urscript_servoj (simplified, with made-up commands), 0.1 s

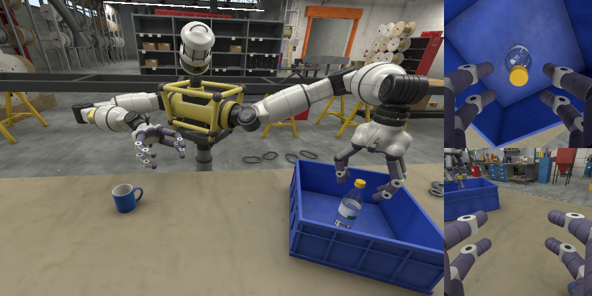R joints 87 29 -85 127 32 -27 148, 546 219 209, 26 95 -17, 97 -26 0, 110, tips 29 -68 235, 29 68 234, -29 68 234, -29 -68 235. L joints 43 128 -41 98 -62 93 -122, 285 938 199, 0 0 -100, -27 -96 0, 90, tips 30 58 234, 29 -58 235, -29 -57 234, -29 57 235. Torso joints 438. Camera 1066 813 631, -76 -47 -45, -54 84 3
right: servoj([1.5261, 0.5079, -1.4811, 2.2178, 0.5638, -0.4716, 2.5896])
right: rq_move(116)
right: set_thumb([0.029, -0.068, 0.235])
right: set_index([0.029, 0.068, 0.234])
right: set_middle([-0.029, 0.068, 0.234])
right: set_ring([-0.029, -0.068, 0.235])
left: servoj([0.7563, 2.2375, -0.7207, 1.7173, -1.0792, 1.6255, -2.1336])
left: rq_move(142)
left: set_thumb([0.030, 0.058, 0.234])
left: set_index([0.029, -0.058, 0.235])
left: set_middle([-0.029, -0.057, 0.234])
left: set_ring([-0.029, 0.057, 0.235])
set_torso([0.438])

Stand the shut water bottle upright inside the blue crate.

right: rq_move(115)
right: set_thumb([0.029, -0.069, 0.234])
right: set_ring([-0.029, -0.069, 0.234])
left: servoj([0.7470, 2.2408, -0.6959, 1.7026, -1.0711, 1.6458, -2.1367])
left: set_thumb([0.030, 0.057, 0.234])
left: set_middle([-0.029, -0.058, 0.234])
left: set_ring([-0.029, 0.058, 0.235])
